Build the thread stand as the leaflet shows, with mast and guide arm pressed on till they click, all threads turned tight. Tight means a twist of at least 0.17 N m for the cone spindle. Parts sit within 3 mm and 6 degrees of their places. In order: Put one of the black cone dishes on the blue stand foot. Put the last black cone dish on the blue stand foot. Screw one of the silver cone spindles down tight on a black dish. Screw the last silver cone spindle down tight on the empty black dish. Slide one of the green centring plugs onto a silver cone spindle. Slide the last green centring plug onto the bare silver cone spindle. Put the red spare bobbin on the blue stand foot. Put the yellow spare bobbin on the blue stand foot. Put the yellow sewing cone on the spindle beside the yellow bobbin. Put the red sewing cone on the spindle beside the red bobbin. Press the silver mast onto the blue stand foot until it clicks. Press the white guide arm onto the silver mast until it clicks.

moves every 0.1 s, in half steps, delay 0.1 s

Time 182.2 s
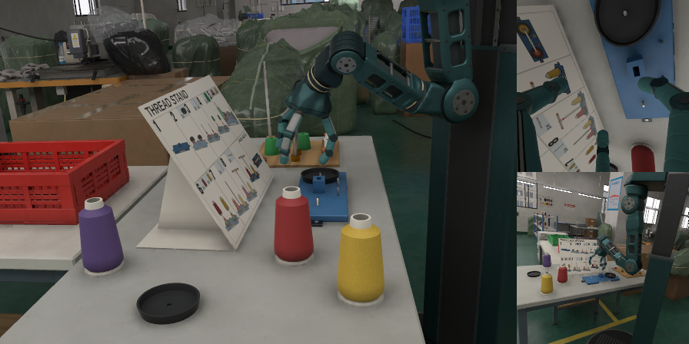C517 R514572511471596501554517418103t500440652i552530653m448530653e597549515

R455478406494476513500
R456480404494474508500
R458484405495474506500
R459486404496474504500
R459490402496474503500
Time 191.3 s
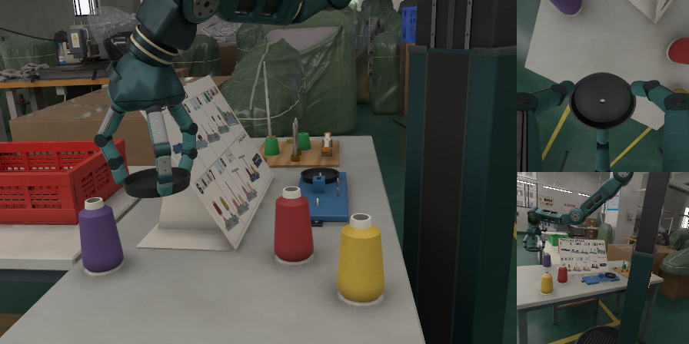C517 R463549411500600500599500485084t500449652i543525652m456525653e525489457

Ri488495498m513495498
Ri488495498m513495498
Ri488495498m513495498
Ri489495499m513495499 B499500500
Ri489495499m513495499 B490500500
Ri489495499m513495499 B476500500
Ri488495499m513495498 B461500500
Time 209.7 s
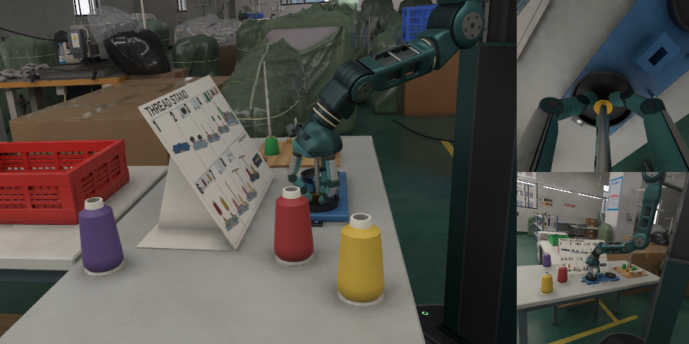C517 R525591494498600502600501503018t500483652i515509652m485509651e600512519

R498502499496566498500
R498502499500584500500
R498502499500596500500
R498502499500604500500
R498502499500604500500
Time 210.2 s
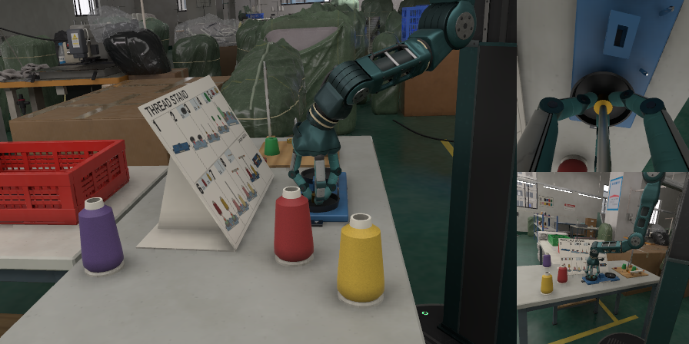C517 R525591494500600500584500445018t500483652i515509652m485509651e593511515

R498502499500604500500
R498502499500606500500
R498502499500606500500
R496502498501604498500
R496502498501604498500
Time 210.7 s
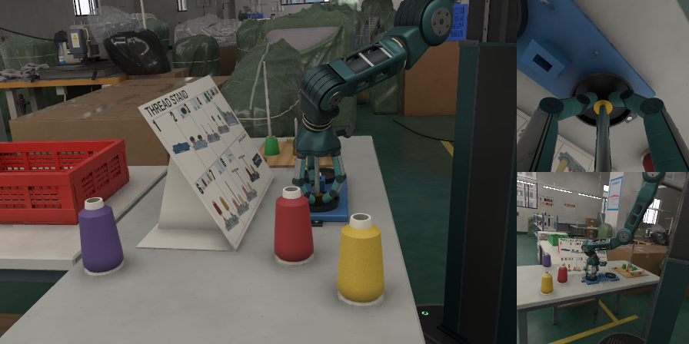C517 R525591494500600500501500400018t500483652i515509652m485509651e578508507

R498502499500604500500
R498502499500604500500
R496502498500604500500
R496502498500604500500
R498502499500604500500
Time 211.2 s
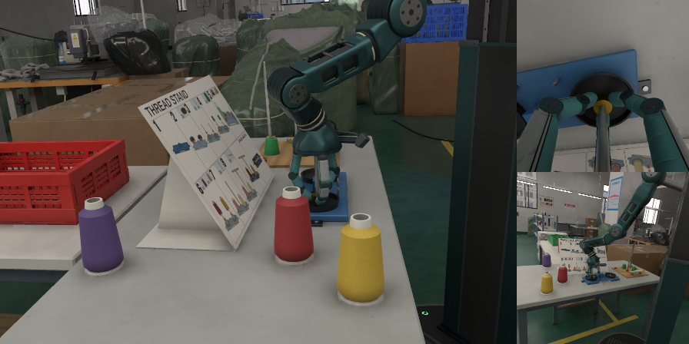C517 R525591494500600500418500442018t500482652i515509652m485509651e565503505

R498502499500606500500
R498502499500606500500
R498502499498604499500
R498502499497604501500
R498502499499604502500
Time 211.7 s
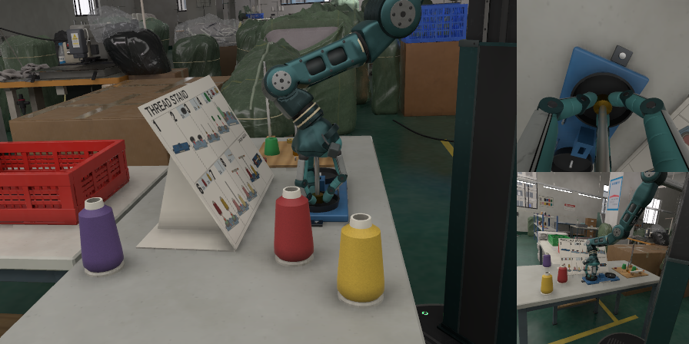C517 R525591494500600501407500535018t500482652i515509651m485509651e566504512

R498502499500604500500
R498502499500604500500
R498502499499604502500
R498502499499606502500
R498502499499604502500
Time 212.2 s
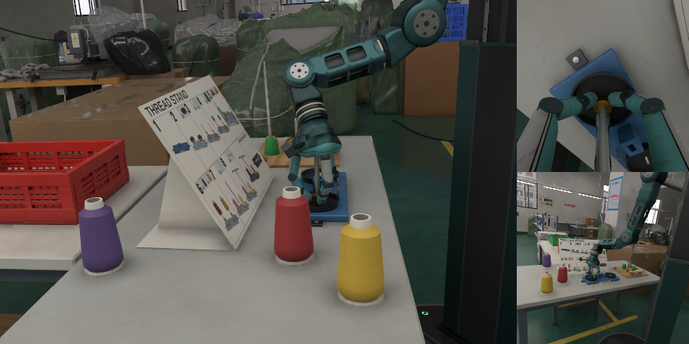C517 R525591494500600501477499597018t500483652i515509651m485509651e582510517

R498502499500604500500
R498502499502604501500
R498502499501598503500t500507497i490494495m509494496
R500504500501584503500t500500501i499500500m501500500
R500504500500574500500t500499500i501500500m499500500
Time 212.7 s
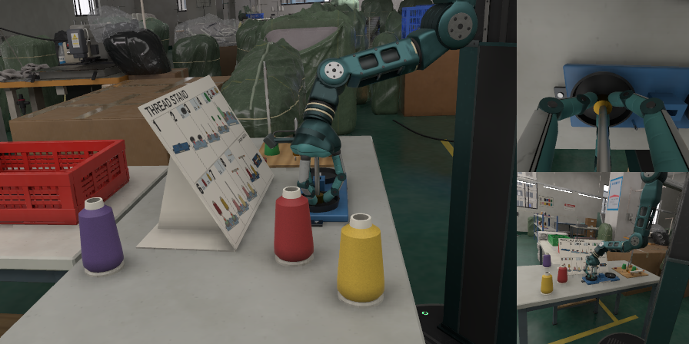C517 R525591494501600501566499575019t500483652i515509652m484509652e597512519

R498502499499552502500t500498500i501501500m499501500
R498502499501524503500t500498499i501501499m499501499
Ri501501499
hold
hold
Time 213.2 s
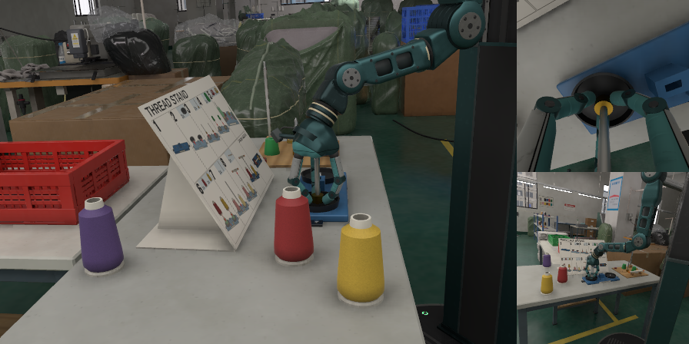C517 R524591494500600500590500544025t500479652i518510651m481511652e600512519

hold
R500498500
R502498501501482498500
R502500501501452498500
R498500499500432500500t500499501i501501501m499500501
R498500499500418500500t500498501
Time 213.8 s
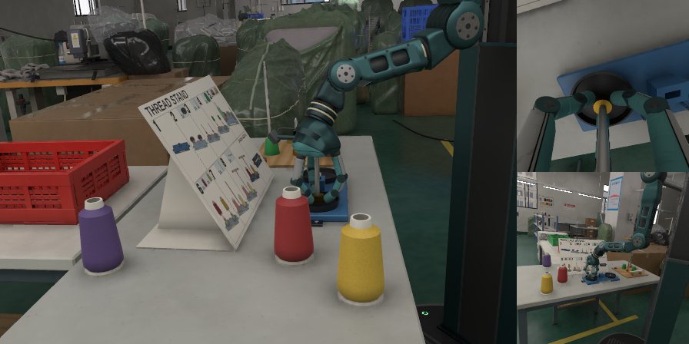C517 R525591494501600501577499564025t500479652i518510651m482511651e599512519

R498500499500408500500i502501501m499501501
R497500501498400499500
R497500501498396499500t500499500
R497500501500394500500
R500500500500394500500
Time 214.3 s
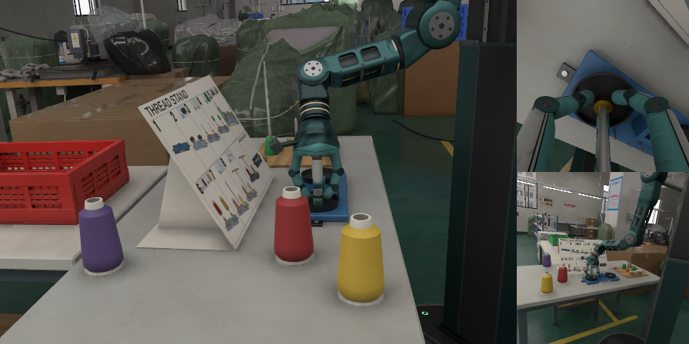C517 R525591494500600500497500600029t500477653i520511652m480511652e588511518

R500500500501394498500
R500500500501394498500
R498500499501394498500
R498500499501394498500
R500500500500396500500
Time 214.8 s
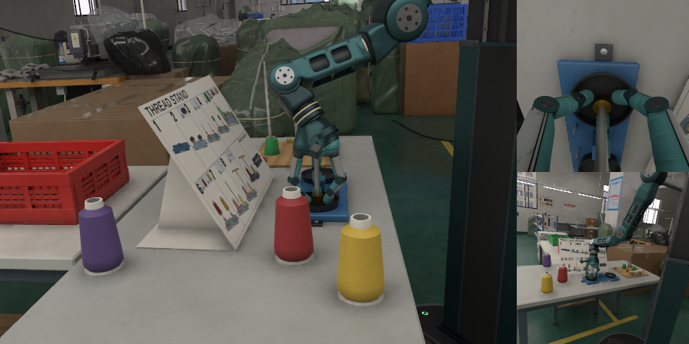C517 R524591494500600500414499551029t500477652i520511652m480511652e570506514

R500500500500396500500
R501500498501394498500
R501500498501396498500
R500500500500396500500
R498500499500394500500
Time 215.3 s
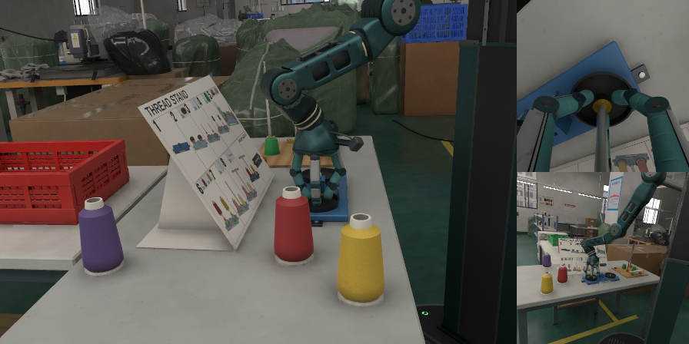C517 R525591494500600500411500455029t500477652i520511652m480511652e563502507

R501500498500394500500
R503500499500396500500
R502500501500396500500
R500500500500394500500
R500500500502394501500
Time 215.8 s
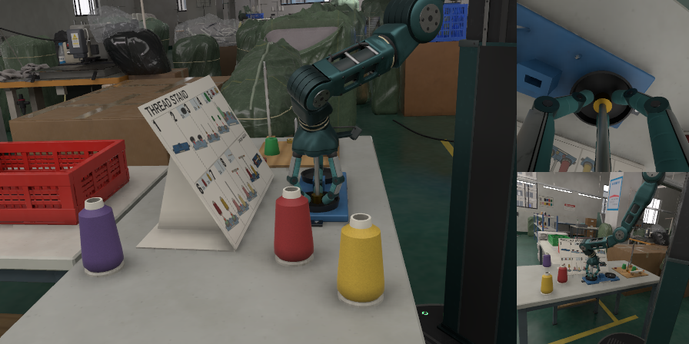C517 R524591494500600500490500401029t500477652i520511652m480511652e574507505

R502500501502396501500
R502500501500396500500
R502502501498396499500
R502502501500396500500
R502500501499394502500t500501500m501500500
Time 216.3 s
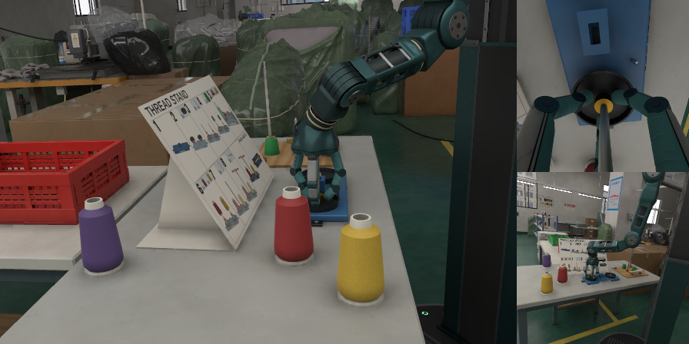C517 R525591494501600500578499438029t500477652i520511652m480511652e590511513

R500500500497402501500t500505500i496498500m504497500
R500500500498418499500
R500500500500426500500t500505500i496498500m504497500
R497500501499450502500t500500499i501500500m505497500
R499500502499480502500t500504498i494496497m506497497
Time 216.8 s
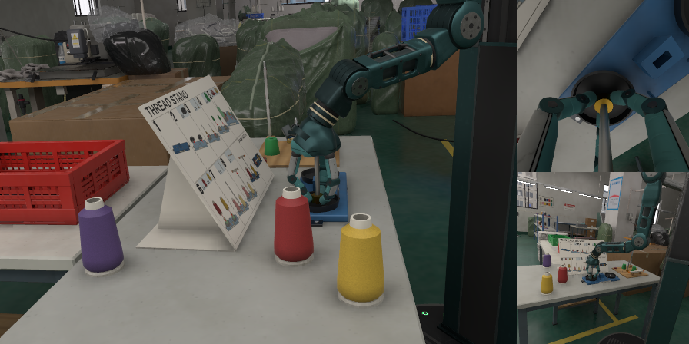C517 R525591494501600500599499513022t500481653i518510653m484509653e600512519

Rt500510495i487492493m513493492
Rt500514494i482490490m517490489
Rt500510496i486492493m514492492
R499500502500520500500
R500500500500550500500i486492492
R500500500501570498500i486492493
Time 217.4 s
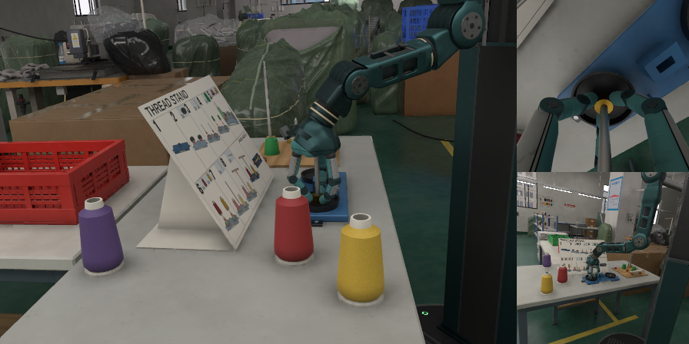C517 R525591494500600500599500512019t500483652i517510652m485509652e600512519

R500500500500584500500
R500500500500598500500t500510495
R500500500500604500500t500512494i484491491m515491491
R500500500500606500500t500513493i482490490m517490490
R501500498500606500500t500514493i480489489m519489489
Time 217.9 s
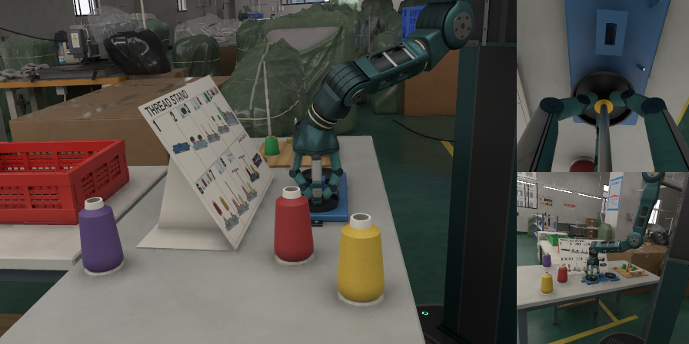C517 R525591494500600500576500435019t500483652i517510652m485509652e592511514

R501500498501606498500
R499500497501606498500i481489489
R499500497500606500500
R499500497500606500500
R499500497498606499500
